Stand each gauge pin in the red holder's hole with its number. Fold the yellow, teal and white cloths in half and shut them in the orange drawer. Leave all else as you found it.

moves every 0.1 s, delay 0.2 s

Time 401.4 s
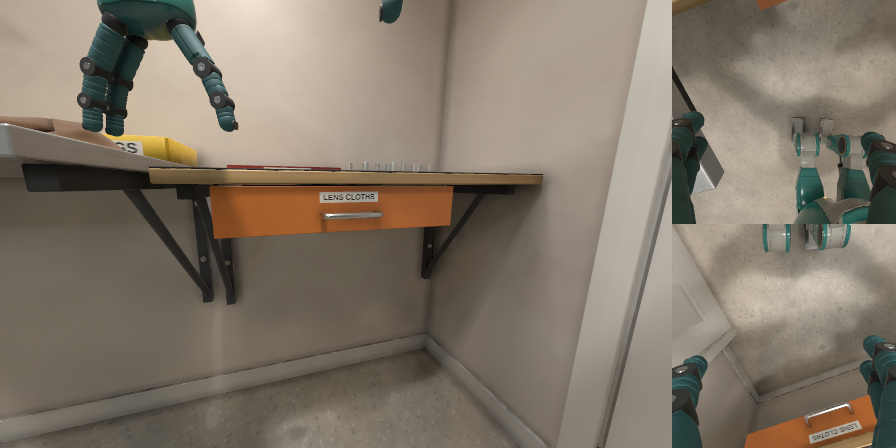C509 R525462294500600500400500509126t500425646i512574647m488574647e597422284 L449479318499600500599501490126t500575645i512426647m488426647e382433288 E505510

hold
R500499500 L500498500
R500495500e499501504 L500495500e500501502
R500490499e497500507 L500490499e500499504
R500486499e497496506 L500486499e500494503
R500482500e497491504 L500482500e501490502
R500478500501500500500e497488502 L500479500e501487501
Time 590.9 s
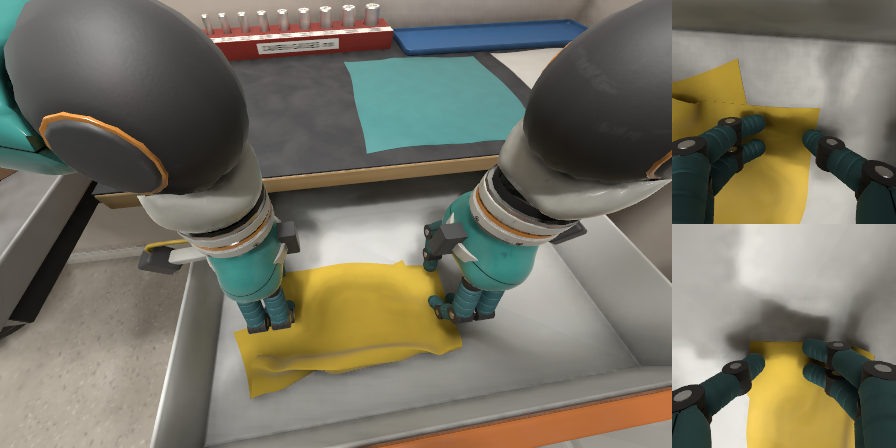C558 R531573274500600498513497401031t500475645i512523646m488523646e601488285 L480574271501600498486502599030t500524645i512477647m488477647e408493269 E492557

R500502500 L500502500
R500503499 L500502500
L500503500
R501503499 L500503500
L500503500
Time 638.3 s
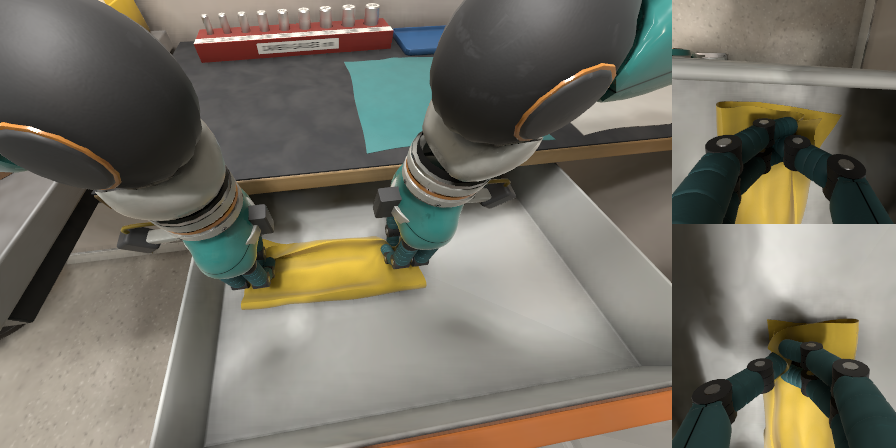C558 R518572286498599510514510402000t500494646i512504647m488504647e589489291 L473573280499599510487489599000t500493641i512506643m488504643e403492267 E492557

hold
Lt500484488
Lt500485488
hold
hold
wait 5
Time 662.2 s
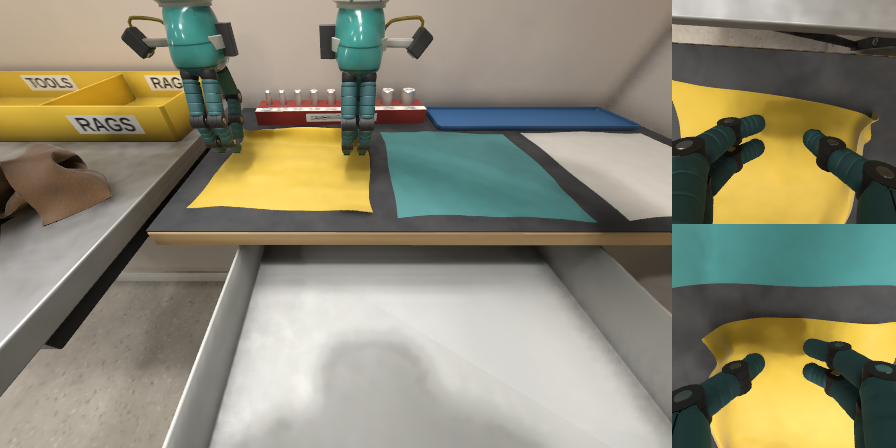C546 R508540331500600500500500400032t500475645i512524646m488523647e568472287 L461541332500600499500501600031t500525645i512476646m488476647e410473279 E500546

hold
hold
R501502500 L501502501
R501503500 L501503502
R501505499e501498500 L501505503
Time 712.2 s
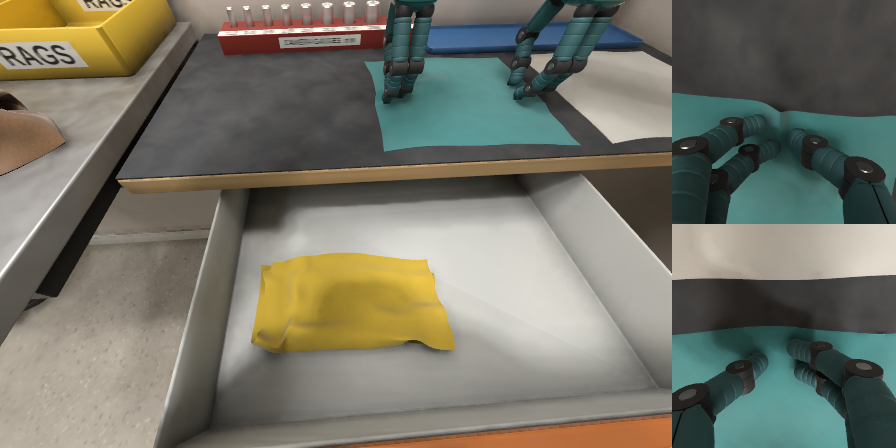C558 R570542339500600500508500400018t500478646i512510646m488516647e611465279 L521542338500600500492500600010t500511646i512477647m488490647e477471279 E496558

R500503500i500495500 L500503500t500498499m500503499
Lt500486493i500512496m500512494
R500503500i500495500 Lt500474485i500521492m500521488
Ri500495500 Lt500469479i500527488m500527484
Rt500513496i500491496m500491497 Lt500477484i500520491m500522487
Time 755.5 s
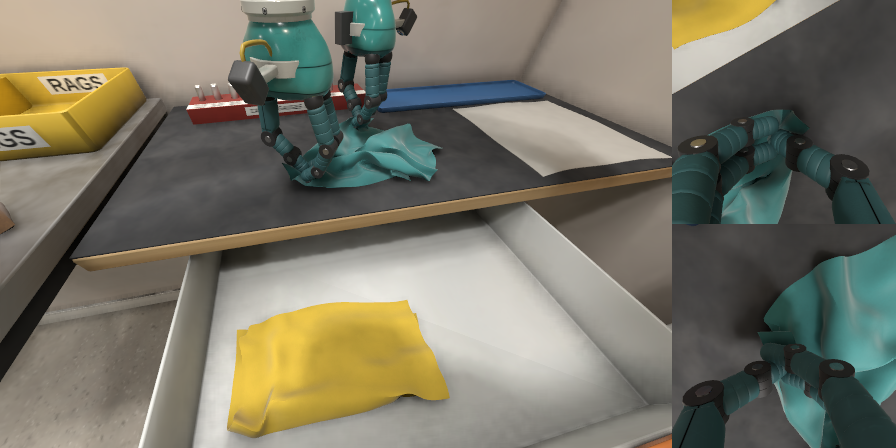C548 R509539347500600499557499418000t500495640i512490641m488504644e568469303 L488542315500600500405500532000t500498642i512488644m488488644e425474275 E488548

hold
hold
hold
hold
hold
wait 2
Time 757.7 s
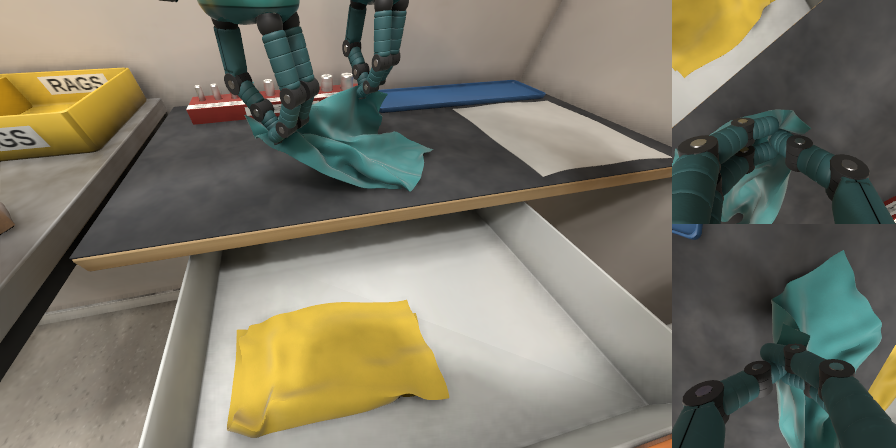C548 R510525341500600500552500415000t500495640i512490641m488504644e574462303 L481527313499600500413499549000t500498642i512488644m488488644e418465274 E488548

R495487489500504500500 L494492497499507500500
R494488489500504500500 L494492497499507500500
R494488489500504500500 L493491497500506500500
R494488489500503500500 L492490496500507500500
R494488488499503500500 L492490496500507500500
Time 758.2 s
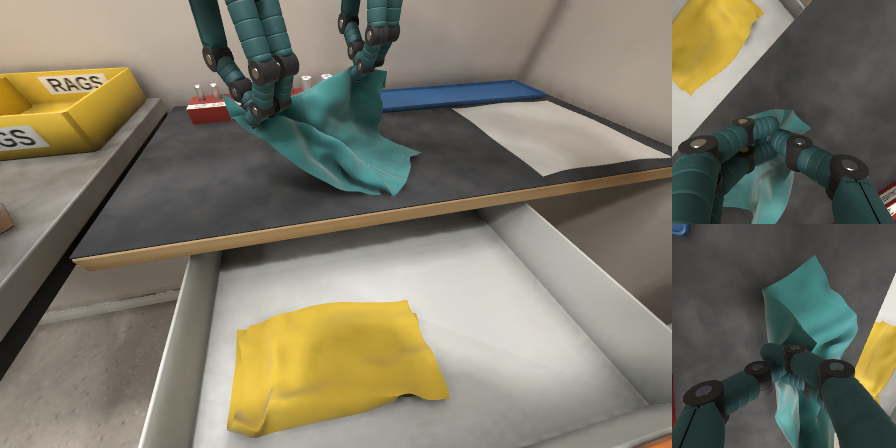C548 R507518335500600500544500410000t500495640i512490641m488504644e575458302 L477522312499600499421500561000t500498642i512488644m488488644e414462273 E488548

R494488488499504500500 L492490496500507500500
R494488489500504500500 L492490495500507500500
R494488489500503500500 L491490496500507500500
R494489488500503500500 L491489496500507500500
R494490487500503500500 L492489496500507500500
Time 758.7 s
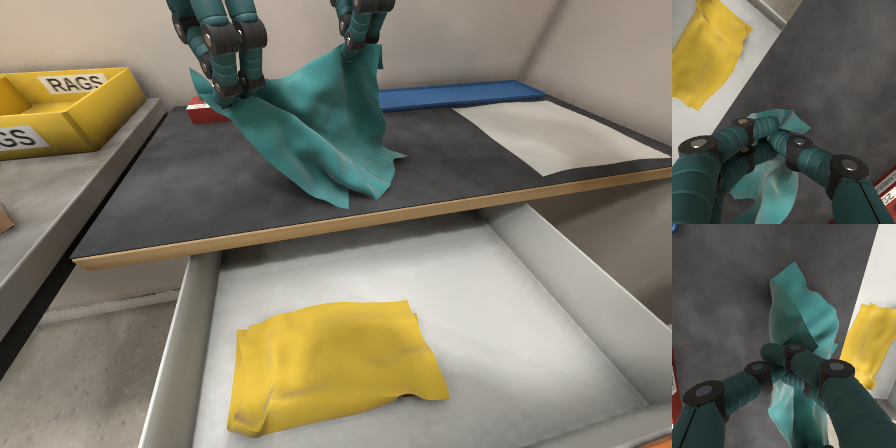C548 R504512329500600500539500408000t500496640i512490641m488504644e574455302 L473517310499600500428500570000t500498642i512488644m488488644e409459271 E488548

R495490486500503500500 L492490496500507500500
R495490486500503500500 L492490495500507500500
R494491486 L492490495499506500500
R494492485499502500500m500482490 L492490495499506500500
R495493485499502500500 L492490494500507500500
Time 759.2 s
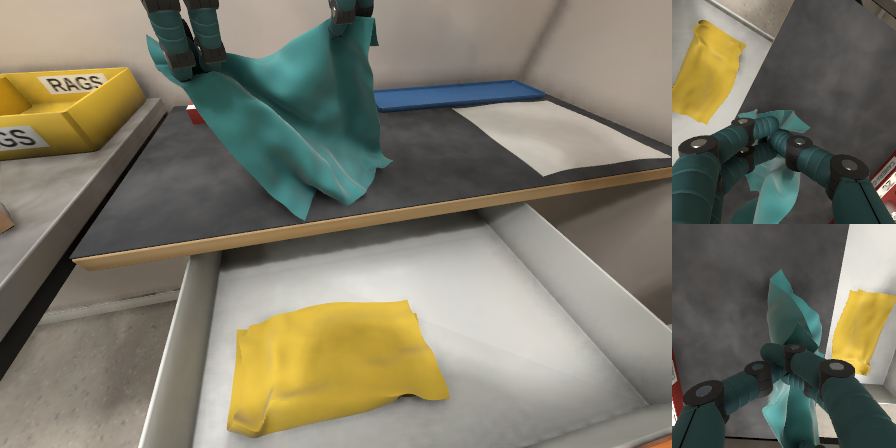C548 R501505321500600500532500405000t500496640i512490641m488504644e573452302 L468510307499600500439500579000t500498642i512488645m488488644e405456268 E488548

R495493485500502500500 L491490493500507500500
R495493485500502500500 L490490491500507500500
R495493485500502500500e496492500 L490489489500507500500
R494493485500502500500 L490489488500507500500
R495493485 L490490488500507500500t500476482
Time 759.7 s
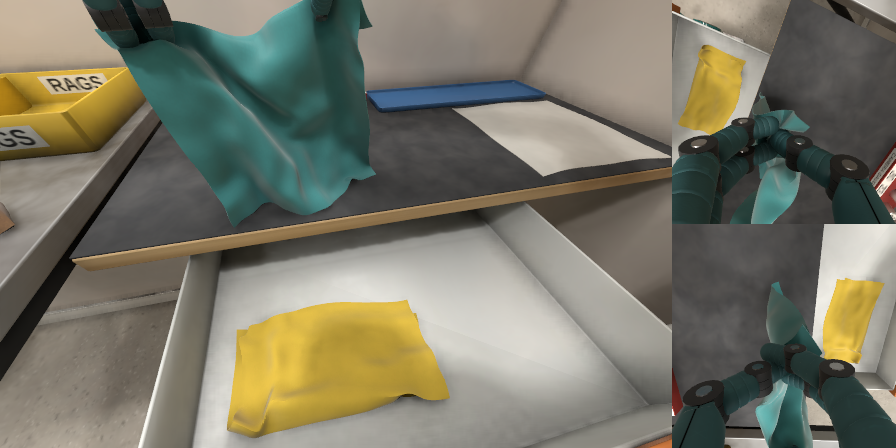C548 R498501313500600500529500404000t500496640i512490641m488504644e572450302 L463505303499600500450500587000t500498642i512488645m488488644e400453265 E488548

R495493485500502500500 L491490487499507500500
R495493485 L491490487499507500500
R495493485499502500500 L490490487500507500500
R495493485500502500500 L490490486500507500500
R494493484500502500500 L490490487500507500500
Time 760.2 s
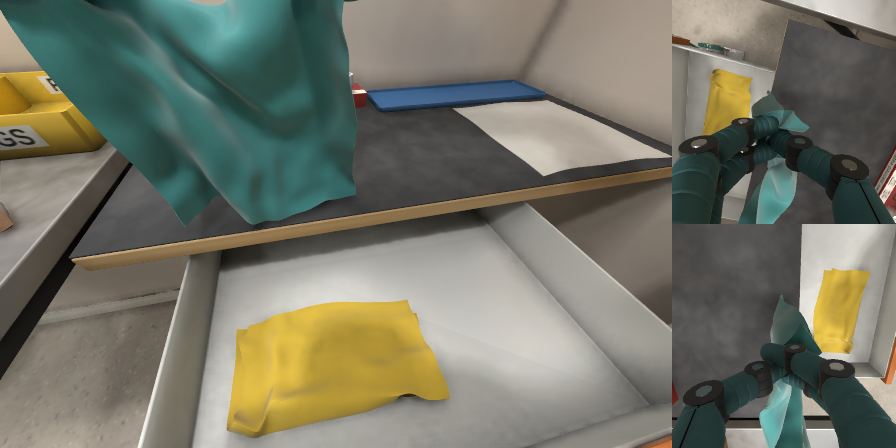C548 R495497304500600500525500403000t500496640i512490641m488504644e570446302 L458499296499600499462500592000t500498642i512488645m488488644e394450260 E488548

R494493484500502500500 L490490487500507500500
R495493485500502500500 L491491487499507500500
R496494488 L492492489499506500500
R497495490499501500500 L493493491500504500500
R498497493 L495495494500503500500
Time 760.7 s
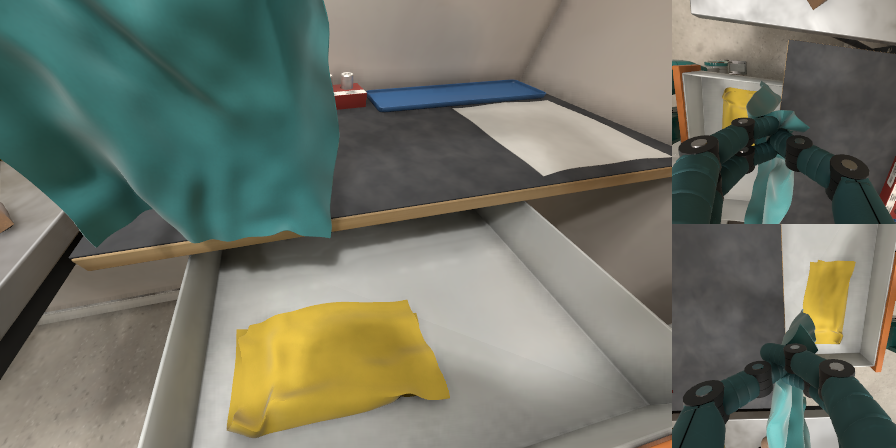C548 R492493296500600500521500402000t500496640i512490641m488504644e566443302 L453493289499600500475500597000t500498642i512488645m488488644e388447254 E488548

R498498495 L497497496
L499499498
L500500499500501500500
hold
hold
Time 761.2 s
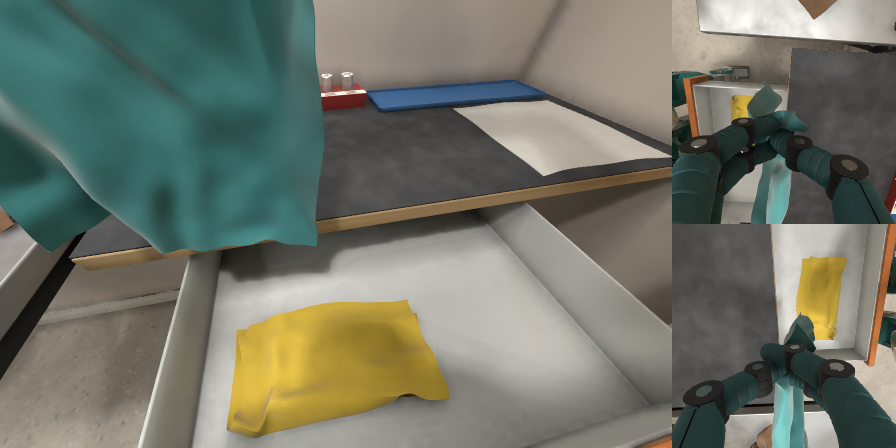C548 R491492292500600500521500402000t500496640i512490641m488504644e565442302 L450491286499600499479500598000t500498642i512488645m488488644e386446252 E488548

hold
hold
hold
hold
E506498
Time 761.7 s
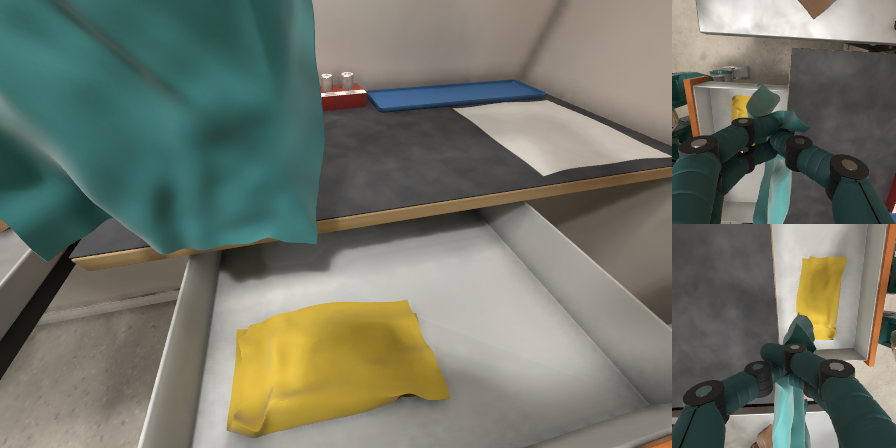C548 R491492292500600500521500402000t500496640i512490641m488504644e565442302 L450491286499600500480500598000t500498642i512488645m488488644e386446252 E488548

E525492
E547486
E557484
E545487
hold
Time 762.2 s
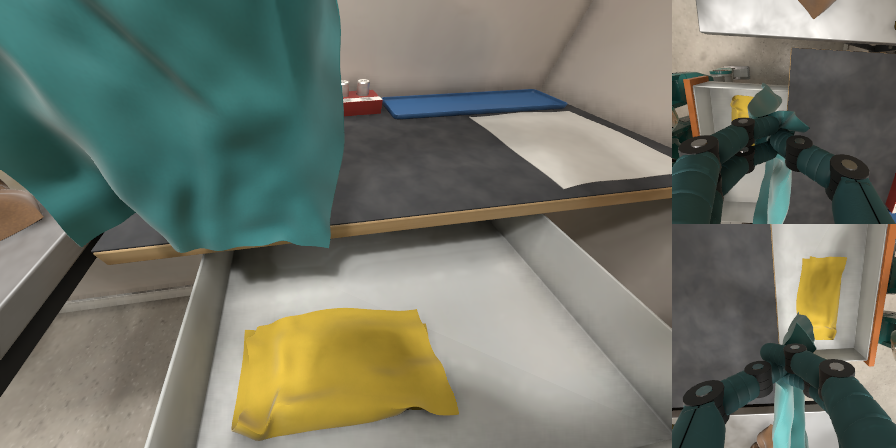C547 R495495290500600500515500401000t500496640i512490641m488504644e570446296 L454494286499600500485500599000t500498642i512488645m488488644e388449255 E493547

hold
hold
hold
hold
hold
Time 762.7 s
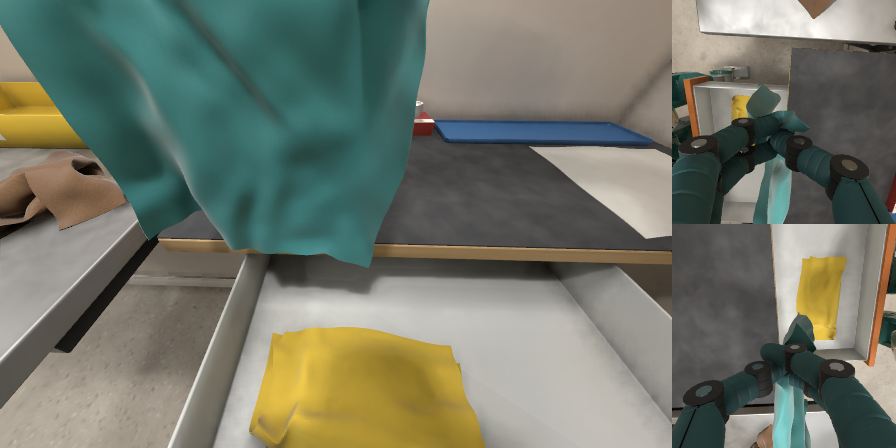C544 R507495291500600500496500400000t500496640i512490641m488504644e581446282 L466494294499600500505500600000t500498642i512488645m488488644e395449277 E502544

R500502500 L500502500
R501505499 L499505500
R501508499 L498508499
R501509499 L498509498
R502511498 L498511498
R502512498 L497513499
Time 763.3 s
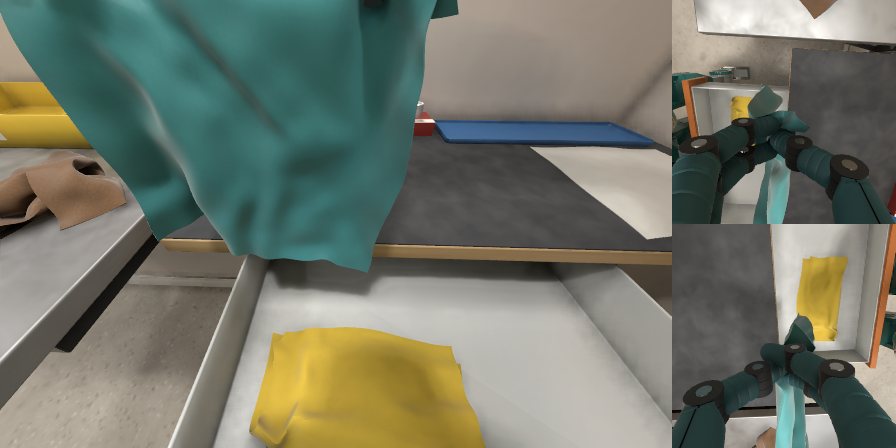C544 R507497290500600500496500400000t500496640i512490641m488504644e581447282 L466497294499600500505500600000t500498642i512488645m488488644e395450277 E502544

R502513498 L497514499
R502513498e503503499 L497513498
R502511498 L497511498
R502508499 L497509499i500521490
R503507499 L498507499
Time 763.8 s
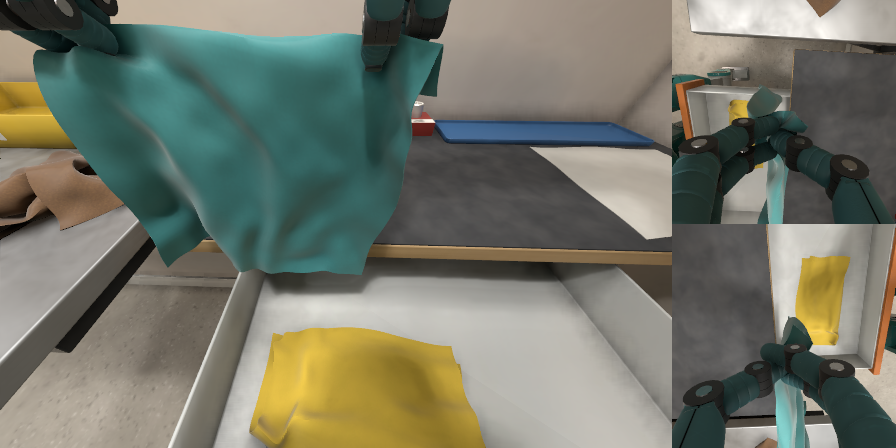C544 R508504289500600500496500400000t500496640i512490641m488504644e583450282 L465504293499600500505500600000t500498642i512488645m488488644e393454277 E502544

R502504500500501500500 L498504500
L499502500
hold
R501500500
hold
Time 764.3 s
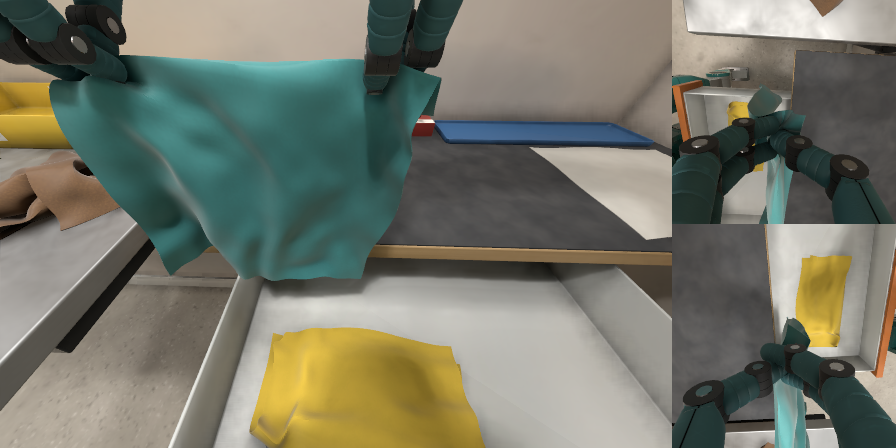C544 R508507289499600500495500400000t500496640i512490641m488504644e583451282 L464506293500600500505500600000t500498642i512488645m488488644e392456276 E502544

hold
hold
hold
hold
hold
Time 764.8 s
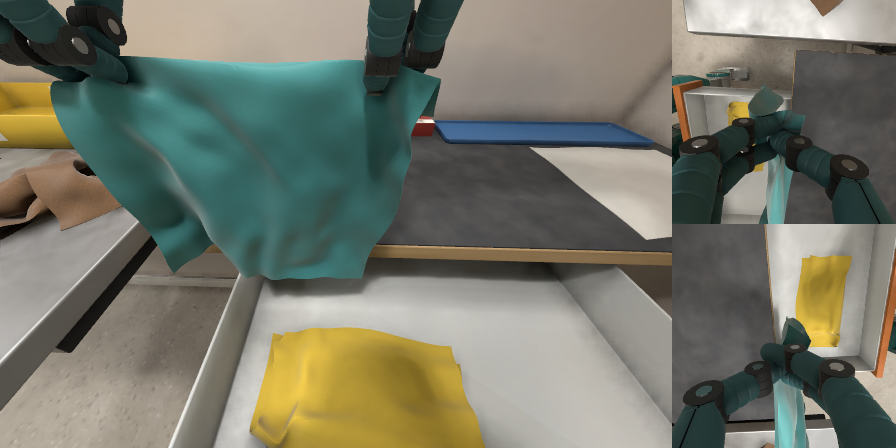C544 R508507289499600500495500400000t500496640i512490641m488504644e584452282 L464506293500600500505500600000t500498642i512488645m488488644e392456276 E502544

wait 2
R501502503 L499502503
R501505507501500500500 L499505507501500500500
R500509510 L500508511502500500500
R500511513502500499500 L500511514502499500500
R500513516502500499500 L501513516502499500500
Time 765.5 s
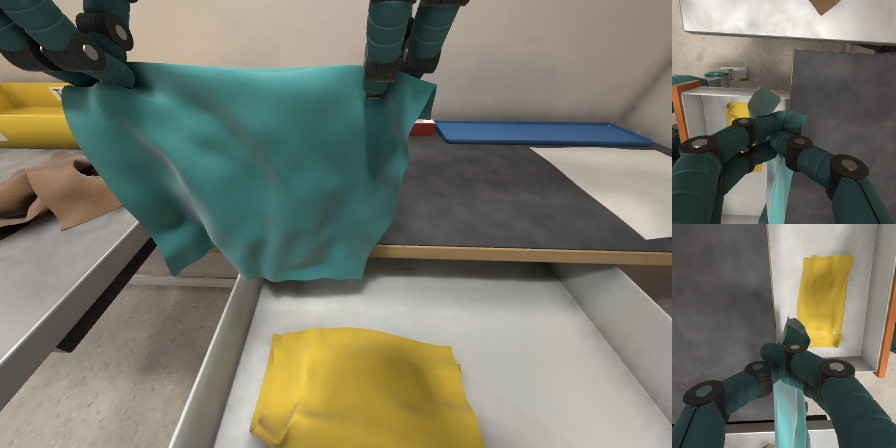C544 R508508290499600500495500400000t500496640i512490641m488504644e584452282 L464508294500600500505500600000t500498642i512488645m488488644e392456276 E502544

R500514518502500500500 L501514517502500500500
R501514518503500500500 L501514518502500500500
R501514518503500500500 L501514518503500500500t500476482
R500514518503500500500 L501515518503500500500
R500514518503500500500 L501515518503500500500
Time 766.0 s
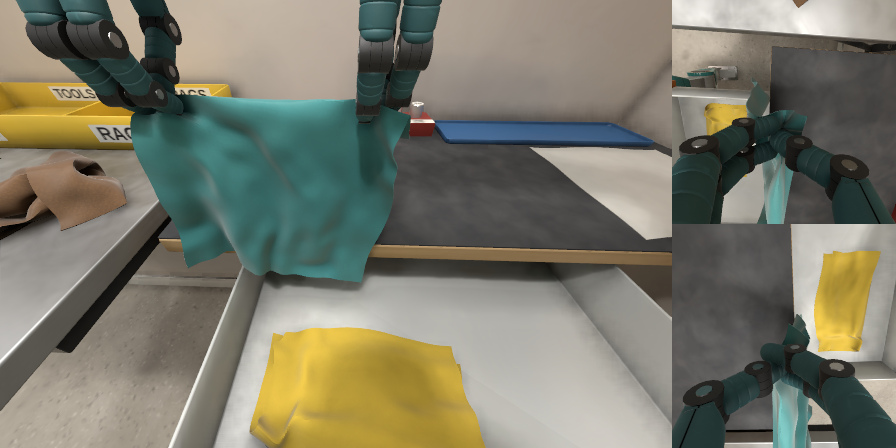C544 R508515299500600504495504400000t500496640i512490641m488503644e582456283 L465515303500600504505496600000t500498642i512488645m488488644e394460278 E502544

R501514518503500500500 L500514519503500500500
R501513518503500500500 L501513519503500500500
R501513518503500500500 L501513518503500500500
R501514518503500500500 L500514518503500500500
R501514518503500500500 L500514518503500500500
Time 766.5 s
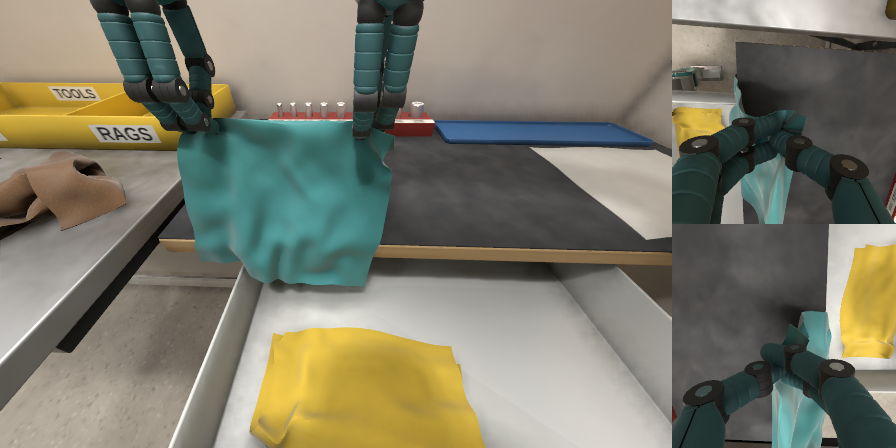C544 R509523309500600509495509400000t500496640i512490641m488503644e581461284 L465522313500600509505491600000t500497642i512488645m488488644e396465279 E502544

R501513518 L500513518503500500500
R501513519502500500500 L501513519503500500500
R501513519503500500500 L501513519503500500500
R501512519503500500500 L500512519
R501511519503500500500 L500511520503500500500
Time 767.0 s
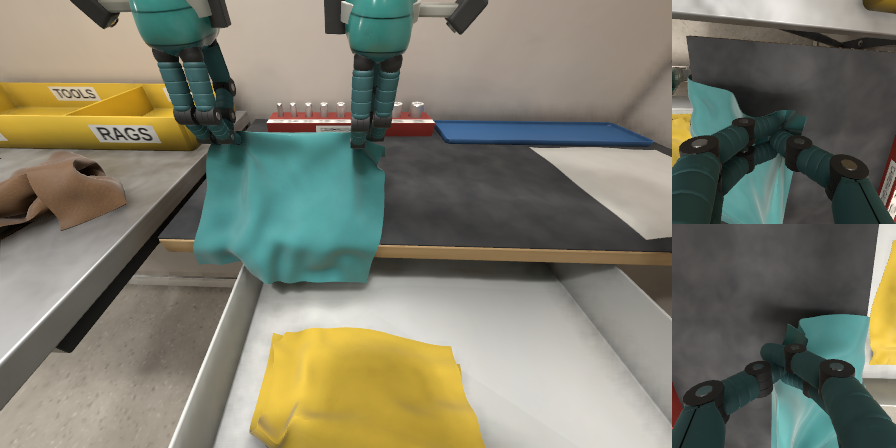C544 R509530319500599513495513401000t500496640i512490641m488503644e578465284 L466530324500599514505486599000t500497642i512488645m488488644e400469281 E502544

R501511519503500500500 L501511520503500500500e507502504
R501510520503500500500e493502502 L501511520503500500500
R501510521503500500500 L501510521503500499500
R501509521503500500500 L500510521503500500500
R501510520502500500500 L500510520503500500500
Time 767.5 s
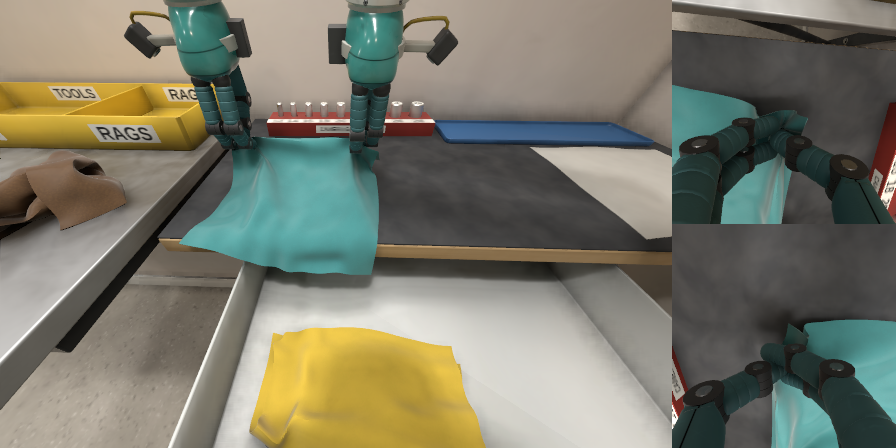C544 R510537330501598518495518402000t500496640i512490641m488503644e575468285 L466536335500598518505482598000t500497642i512488645m488488644e404472283 E502544

R501509520503500500500 L501509520
R501510520503500500500 L501510521502500500500
R501510520503500500500 L500510521503500500500
R501508517 L500508518503500500500
R501506514502500500500 L500506514502500500500
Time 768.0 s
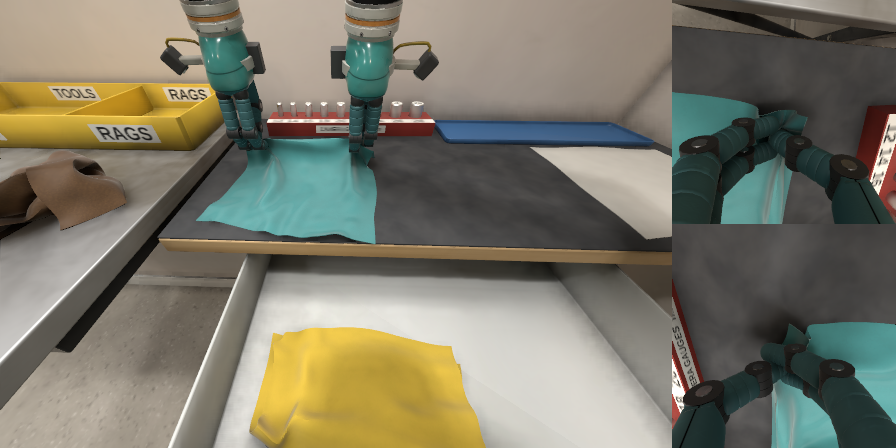C544 R510542342501597522496522403000t500496640i512490641m488503644e570471286 L467542346500598522505478597000t500497642i512488645m488488644e410475286 E502544

R501505510 L501504509502500500500
R501503506 L500503506
R500501503
hold
hold
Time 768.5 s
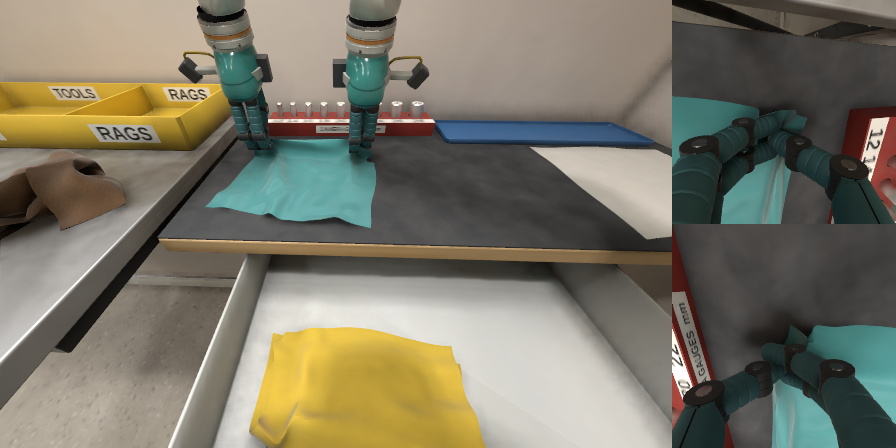C544 R511545349501597525496525403000t500496640i512490641m488503644e566474286 L467545353501597525505475597000t500497642i512488645m488488644e414477287 E502544

hold
Rt500516490i500490493m500485491 Lt500480485i500519491m500517492
Rt500502499i500508501m500499498 Lt500498496i500506497m500505498
Rt500484504i500528505m500516502 Lt500521503i500492501m500492502
Rt500478505i500533505m500522503 Lt500529504i500486502m500487503
Rt500474506m500522503 Lt500530504i500484502m500484503
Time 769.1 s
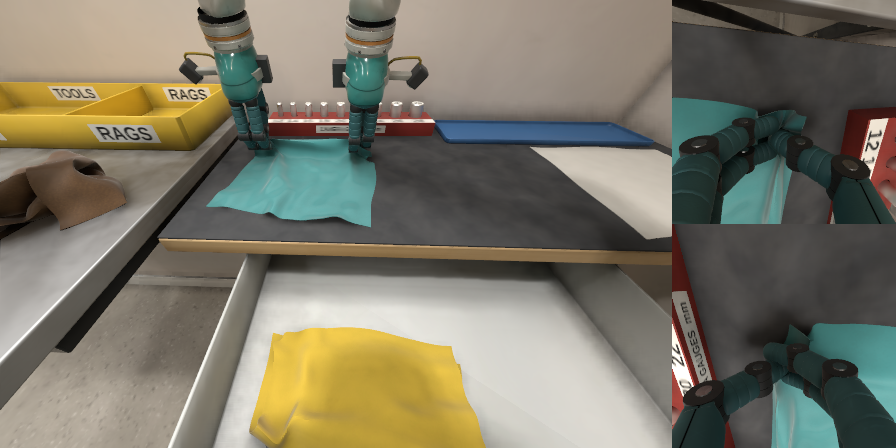C544 R510545349501597525496525403000t500496640i512494642m488505644e566474286 L467545354501597526505474597000t500499642i512488645m488488644e414477287 E502544

Rt500485503i500519502m500512501 Lt500516501i500490501m500490501
Rt500495501m500504500 Lt500505500m500496500
Ri500503500
Rt500501500
Lt500499500i500500501
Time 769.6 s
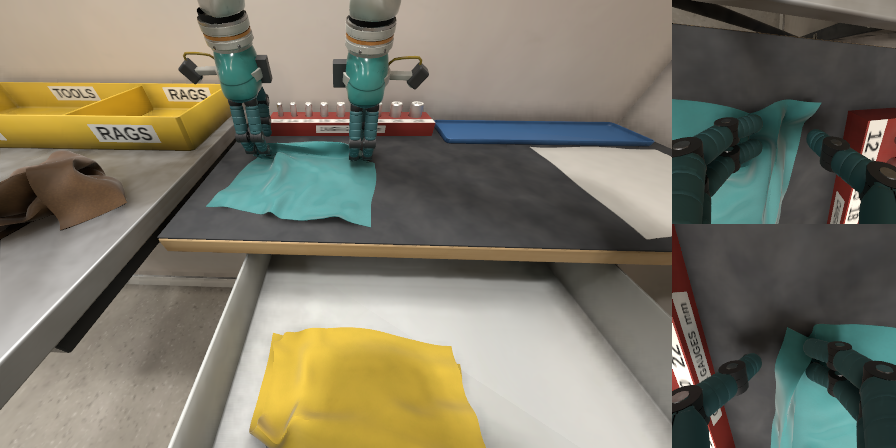C544 R511545349501597525496525403036t500472646i512525646m488526647e566474286 L467545354500597526505474597036t500528645i512474646m488474646e414477287 E502544

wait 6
R500498500 L500499500
R500494500 L500495500499500500500
R500489500498500500500 L501491500498500500500
R500485499497500500500 L501487500497500500500i500500499
R499484496495501500500 L500486498495501500500
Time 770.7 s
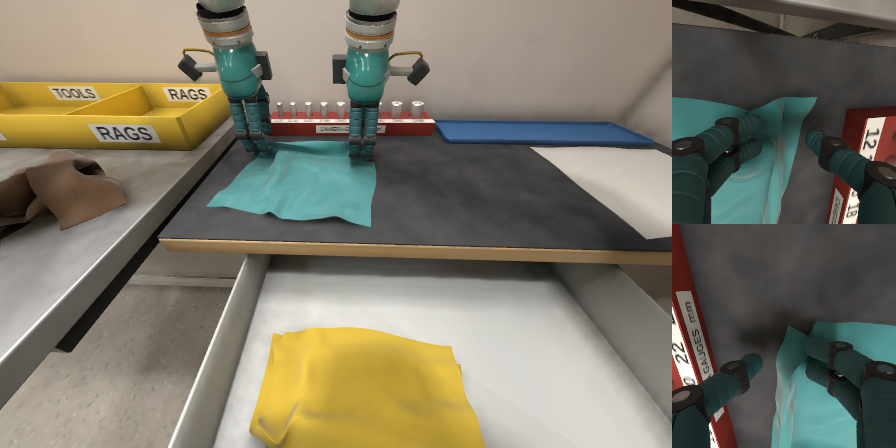C544 R511543349501597525496525403036t500473646i512525647m488526647e566473286 L467543354500597525505475597035t500527645i512474647m488474646e414477287 E502544

R499485491493502500500 L500485495494502500500
R499488486492503501500 L500487491492503500500
R500494482491505501500 L499492486490504501500
R499498479491505500500 L499497484490505501500
R499502479492505500500 L499500484492506501500
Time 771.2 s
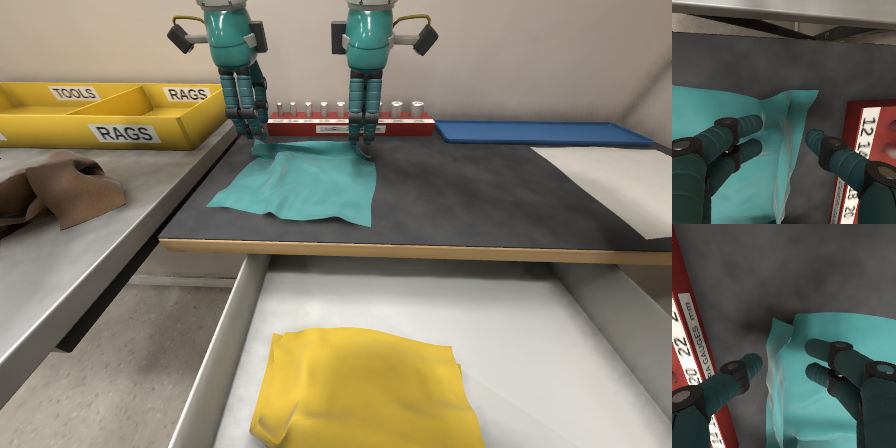C544 R510536344500599513492513401036t500473646i512525647m488526647e565470286 L467536350501599513508487599035t500527645i512474646m488474646e416473288 E502544

R500504481493505501500e505500499 L499502485493505500500
R500505484495504501500 L499505487495504500500
R500505489497503500500 L500505491497503501500
R499505492498502500500 L500505494498502501500
R499502496 L500502497
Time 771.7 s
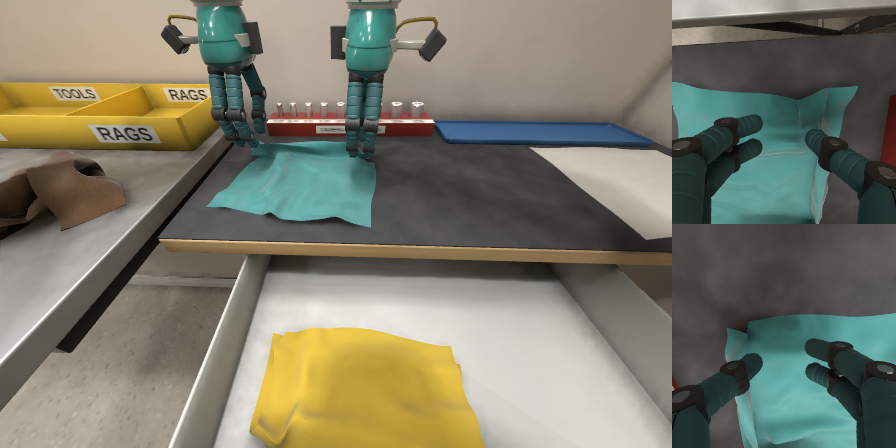C544 R510537334500600501483501401036t500473646i512525647m488526647e568470286 L466537342500600501517499599035t500527645i512474646m488474646e415473288 E502544

hold
hold
L500501500
hold
hold
hold
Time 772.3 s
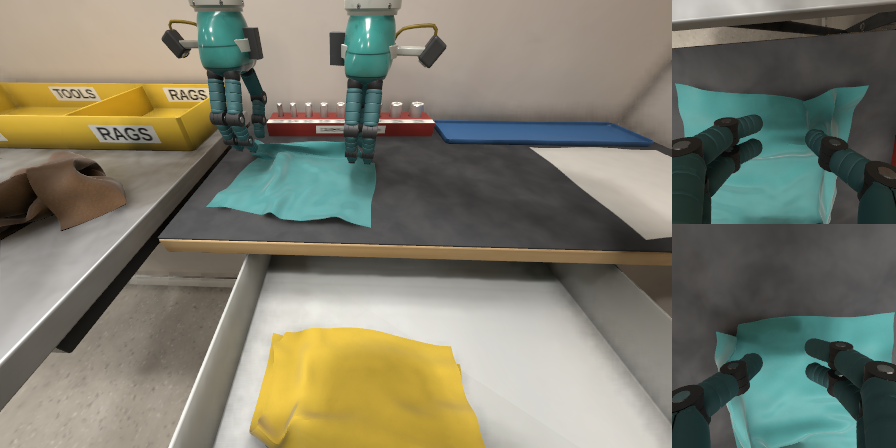C544 R510538332500600500482500402036t500473646i512525647m488526647e568471286 L466538341499600499518501598035t500527645i512474646m488474646e415473288 E502544

R500501500t500503500i500499500m500498500 L500501499t500497500i500501500m500502500
R500502500t500508498i500495499m500495499 L500502498t500490497i500507498m500508498
R500503500t500503499i500498499m500498499 L500503497t500496499i500502500m500503500
R500504500t500499500i500499500m500499500 L501504496t500489497i500509498m500509498
R501505501500499500500i500501501m500501501 L501506496t500504501i500498501m500498501
R501505501 L501506496t500505502i500498501
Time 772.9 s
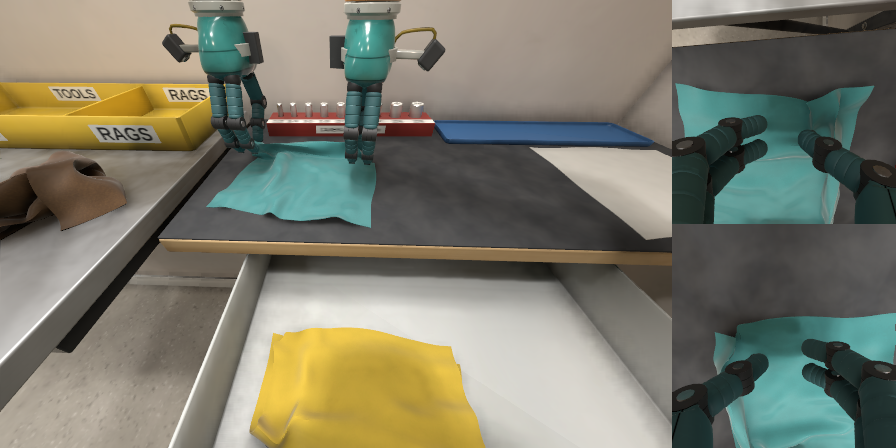C544 R510539332500600500482500402028t500478645i512523646m488523646e568471286 L466539340499600499518501598025t500520644i512478645m488479646e415474287 E502544

R500504501500499500500 L501506495t500507502
R500504500 L501506495
R500505500500499500500 L500506496
R500505501 L500507498
R500504501500499500500 L500507499
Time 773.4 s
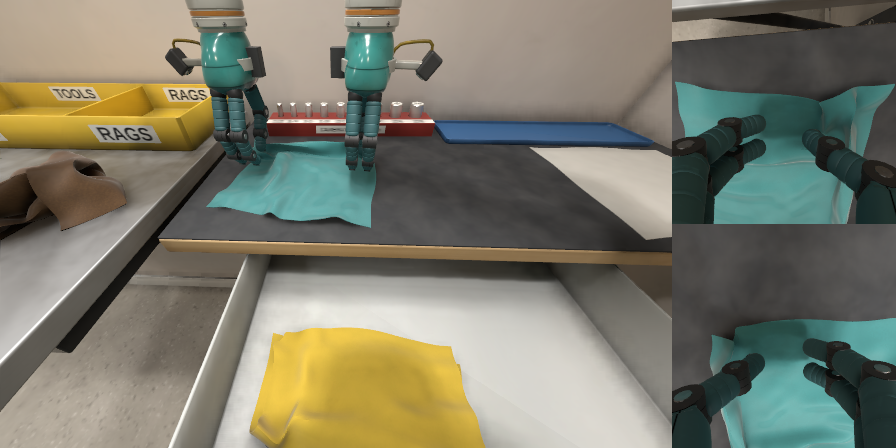C544 R510542332500600500484500401032t500475645i512524647m488524647e568473286 L467543337499600499518501598030t500524645i512477646m488477646e414475287 E502544

R501504500 L500507500
R501505500 L501506503
R500505500 L501505505
R500505500 L501502507
R500505500 L501501508
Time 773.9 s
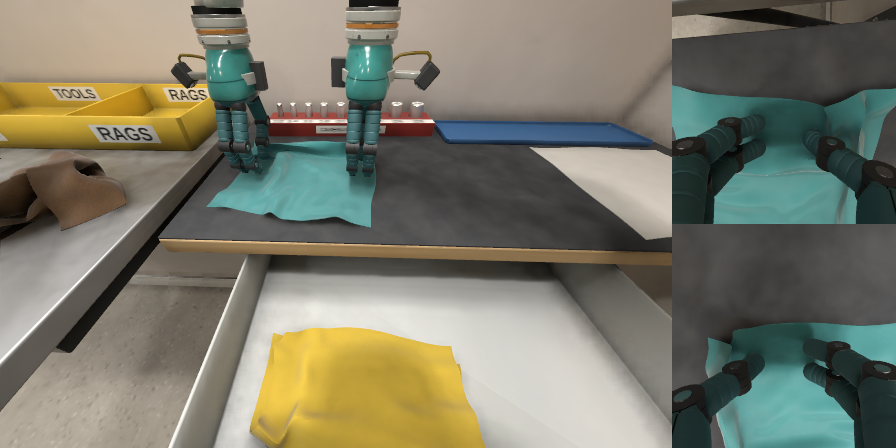C544 R510545333500600500485500401032t500475645i512524647m488524647e567474286 L467547338499600499518501598030t500524645i512477646m488477646e414477287 E502544

R500504500 L501500507
R500503500 L501500505
R500502500 L501500503
R500502500 L501501502
L500500501
